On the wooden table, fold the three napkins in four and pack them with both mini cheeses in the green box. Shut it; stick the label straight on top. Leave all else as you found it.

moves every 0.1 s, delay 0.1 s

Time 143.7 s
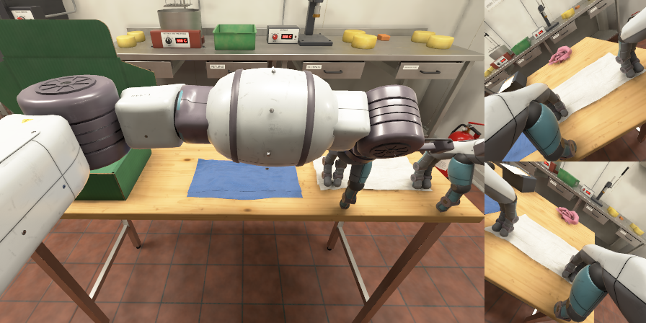C537 R607601349500600493500507600056t521520653i530596655m506596655e667546229 L553600351500600493500493400055t521480653i530405655m506404654e437543329 E500537

hold
R500501501
R500498501500498500500 L500498501500501500500
R499493501501497500500i499501500 L500493501500503500500
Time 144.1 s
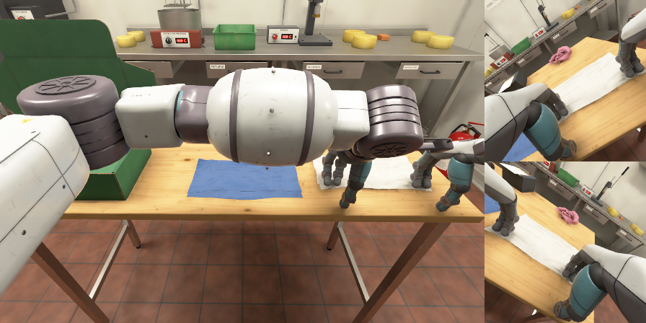C537 R607601350500600493500507600057t521520653i530598655m505596654e667546229 L553600351500600493500493400056t521480653i530403654m506404654e437543329 E500537

R500487501501496500500i499499500 L500487500501505500500i499501500
R500483501502494500500i500498500 L500483499502506500500i499502500
R500485502502492500500 L501485500502507500500
R500490503502491500500 L501490501502508500500
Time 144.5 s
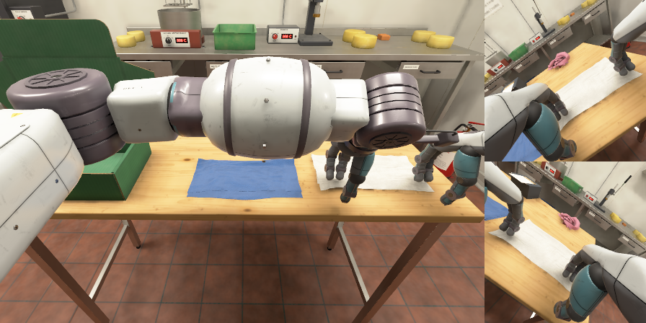C537 R607595350501600495492505600056t521520653i530597655m505596654e668545228 L553595351500600495492495400056t521480653i530403655m506404654e435541328 E500537

R500494505501490501500 L501495502501510500500i500501500e492494500
R499496508501489501500e500500504 L502496502501512500500
R498496511501487500500 L503496502501513499500
R498494513501486500500 L504495503501514499500
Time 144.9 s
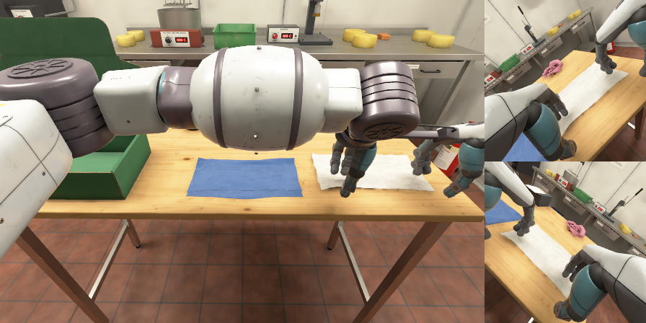C537 R606591353501600497474503597056t521520653i530596655m505596654e667544230 L554591352499600497474497403055t521480653i530404655m506404654e431537328 E500537

R497497514500486501500 L504498503500514500500
R497497517500486501500 L505497504500514499500
R496497519501485500500 L506498504500515499500
R495498520501485500500 L506498504501515499500
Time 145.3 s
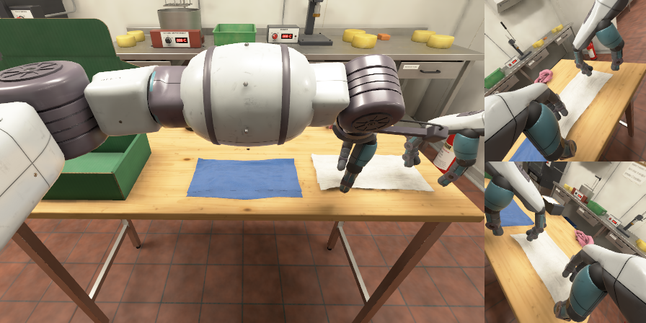C537 R605590359500600498456502590056t521520653i530596655m505596654e666546235 L556590353499600498456498410055t521480653i530404655m506404654e429538328 E500537

R494498520501486500500 L506498504501515499500
R494498519501486500500 L507498504500515499500e495501499
R494499518501485501500 L507499505500514499500
R494499518500485501500 L507499505501514499500
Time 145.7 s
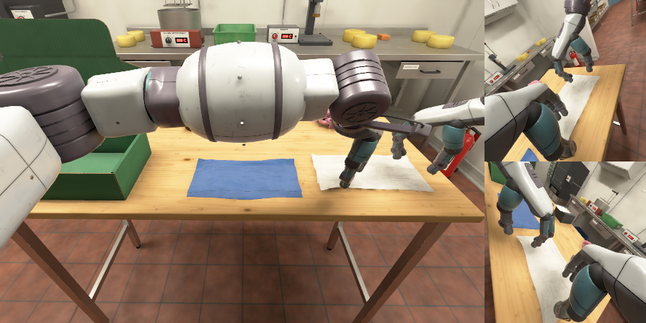C537 R603590368501600499437501578056t521520653i530596655m505596654e663550245 L559590355499600499437499422055t521480653i530404655m506404654e427540327 E500537

R494500516500486500500 L508501504501515499500
R493500515501486500500 L508500505500515499500
R492500513501485500500 L508500505500514500500
R492500512500485500500 L510500504500514500500
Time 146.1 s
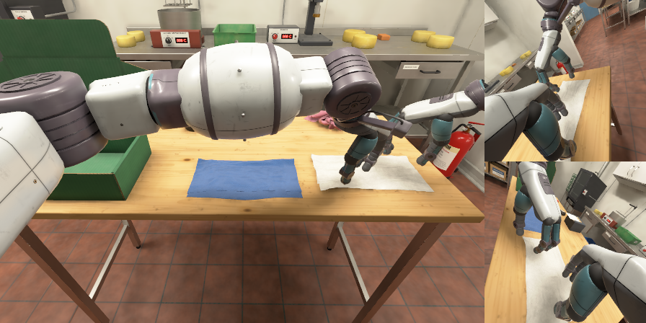C537 R599590375500600500420500560056t521520653i530596655m505596654e658553258 L563590358499600500420500440055t521480653i530404655m506404654e428542328 E500537

R490501511500485500500 L511501504500515499500e506503501
R489502511500486500500e488503524 L512502505500515499500
R487502510500486499500 L512502506500514500500
R486501510500485499500 L513502505500514500500
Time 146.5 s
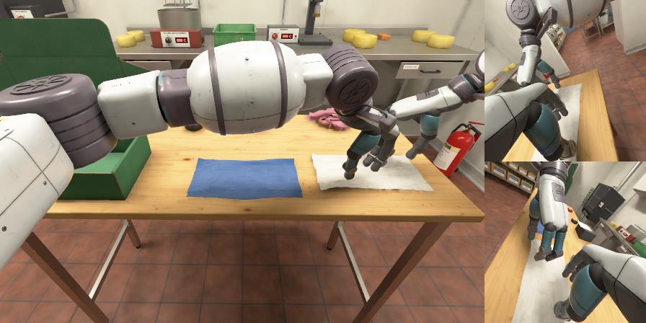C537 R595590379500600500410500544056t521520653i530596655m505596654e654555266 L567590359500600500410500457055t521480653i530404655m506404654e430543328 E500537

R485503509500485500500 L514503505500515500500
R485503509500486500500 L515503505500515500500
R485503508500487500500 L515503505500513500500
R485503507500488500500 L514504505500512500500
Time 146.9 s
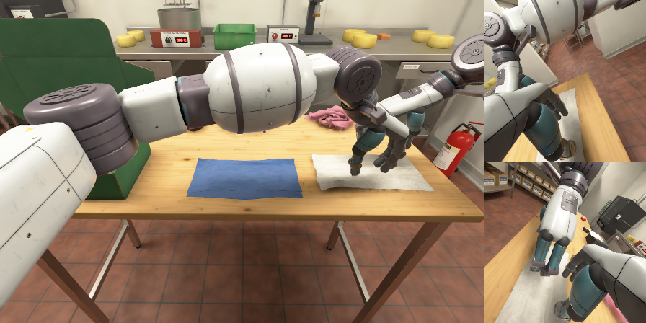C537 R589591383500600500403500523056t521520653i530596655m505596654e648556276 L573591361500600500403500478055t521480653i530404655m506404654e437546328 E500537

R487503506500489499500 L512503505500510499500
R488503505500491499500 L511502504500509499500
R490503504500492500500 L509503503500508500500
R492503503500493500500e492498510 L508503502500507500500e512500500
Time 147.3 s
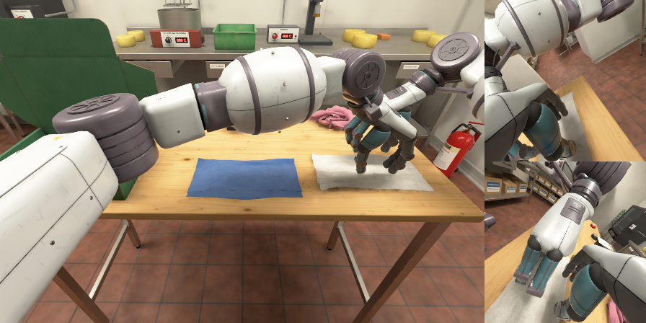C537 R583592386500600500400500508056t521520653i530596655m505596654e642558284 L578592363500600500400500493055t521480653i530404655m506404654e445550328 E500537

R493502502500495500500 L506502502500505500500e510499500
R494501502500497500500 L505501501501504500500
R497500501500498500500
hold
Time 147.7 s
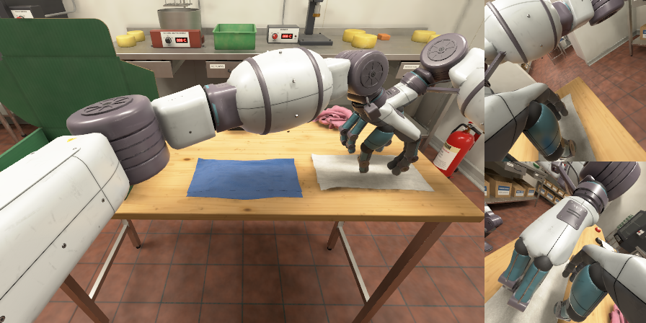C537 R581593387500600500400500501056t521520653i530596655m505596654e639558287 L581593364500600500400500500055t521480653i530404655m506404654e450551328 E500537

R500500500
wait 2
R500503500 L500502501
R500506500 L500505501
R500510500 L500509500
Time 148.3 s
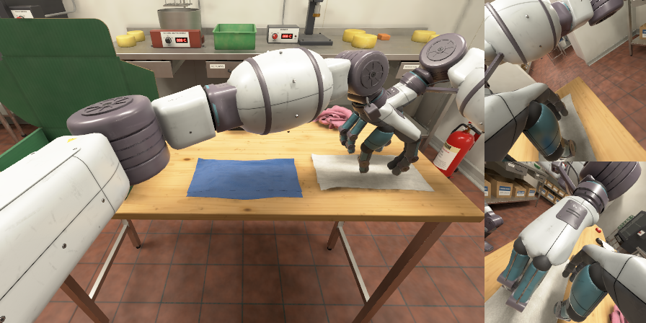C537 R581593387500600500400500500056t521520653i530596655m505596654e639558287 L581593364500600501400500500055t521480653i530404655m506404654e450551328 E500537

R500512500 L500512500
R500514499 L500513500
R500514499 L500513500
R500511500 L500510500
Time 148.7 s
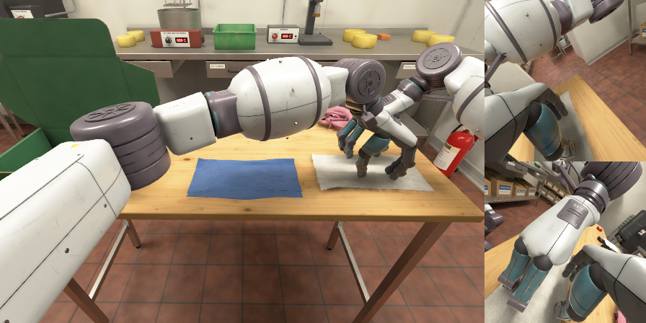C537 R581599386500600500400500500056t521520653i530596655m505596654e639561286 L581598364500600500400500500055t521480653i530404655m506404654e450554328 E500537

R500507500 L500507500
hold
R500503500
hold
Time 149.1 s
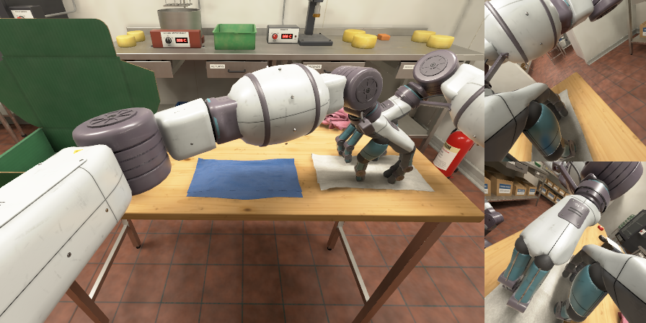C537 R581601387500600500400500500056t521519653i530596655m505596654e639561287 L581600364501600501400501500055t521480653i530404655m506404654e450556328 E500537

hold
Rt500502500i500497500m500498500 Lt500499500i500502500m500501500
Rt500505500i500494500m500495500 Lt500495500i500505500m500504500
L500503500
Rt500505500i500494500m500495500 Li500505500m500504500
Rt500505500i500494500m500495500 Lt500496500i500505500m500504500
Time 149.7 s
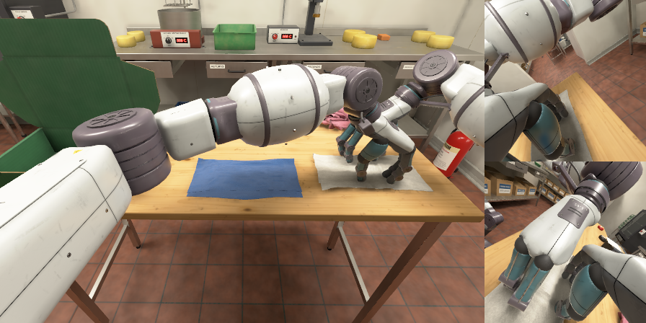C537 R581601387500600500400500500049t521522653i530592655m505592654e639561287 L581600364501600501400501500048t521476653i529407655m506408654e450556328 E500537

Ri500494500m500495500 Li500505500m500504500
Rt500505500i500493500m500495500 Lt500497500i500505500m500504500
Rt500505500i500493500m500495500 Lt500497500i500505500m500504500
Rt500506500i500493500m500495500 Lt500497500i500505500m500504500
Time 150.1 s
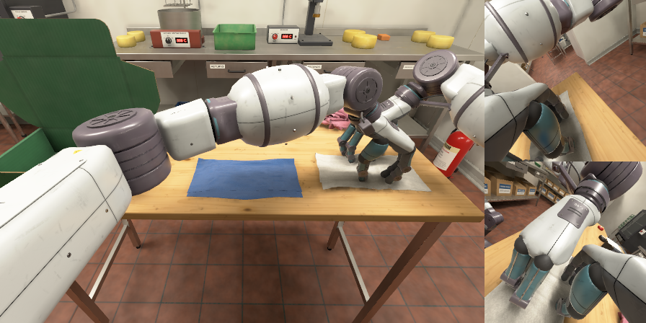C537 R581601387500600500400500500038t521526654i530585655m505585654e639561287 L581600364501600501400501500041t521473653i529412655m506412654e450556328 E500537

Rt500506500i500493500m500495500 Lt500496500i500505500m500504500
Rt500506499i500493499m500495500 Lt500496500i501505500m500504500
Rt500506499i500493499m500495500 Lt500496500i501505500m500504500
Rt500506500i500493500m500495500 Lt500496500i500505500m500504500
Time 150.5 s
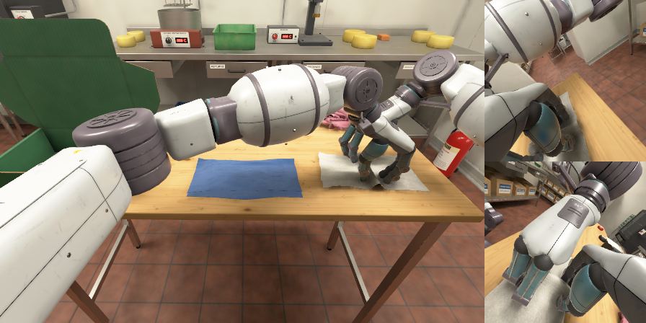C537 R581601387500600500400500500025t521533653i530577655m505579654e639561287 L581600364501600501400501500031t521469653i530417655m506417654e450556328 E500537

Ri500495500m500495500 Lt500496500i500505500m500504500
Rt500504500i500495500m500495500 Lt500496500i500506500m500504500
Rt500506500i500494500m500495500 Lt500496500i500506500m500504500
Rt500506500i500494500m500495500 Lt500496500i500506500m500504500
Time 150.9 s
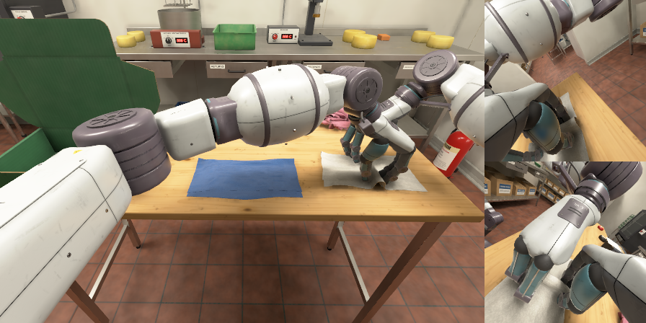C537 R581601387500600500400500500015t521537654i530571655m505573655e639561287 L581600364501600500400501500022t521465653i530423655m506422654e450556328 E500537

Rt500506500i500493500m500495500 Lt500496500i500506500m500504500
Rt500506500i500493499m500495500 Lt500496500i500506499m500504500
Rt500507500i500494499m500494500 Lt500496500i500506499m500504500
Rt500507500m500494500 Lt500496500i500506500m500504500
